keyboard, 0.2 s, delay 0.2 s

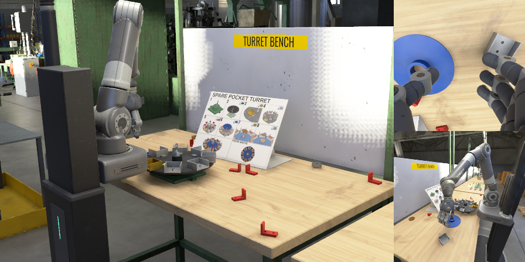R -305 481 2056, 0 100 -1, -52 1 85, 66, tips 0 -45 175, 30 44 178, 0 44 178, -30 43 178. Base. Camera 1450, -1 23 97, 100 3 0

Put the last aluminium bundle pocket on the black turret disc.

> a29 f10 w22 e6
